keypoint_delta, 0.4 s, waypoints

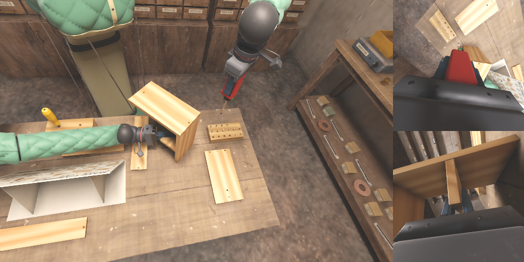R -6 750 412, 100 -1 0, 1 100 1, 16. L 173 439 440, 0 100 1, -63 1 -78, 42. Base. Camera 868, 11 85 51, 99 -13 0

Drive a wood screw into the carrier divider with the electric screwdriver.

R500502499499516500499485500 L413423467505499507493499492 B500500500
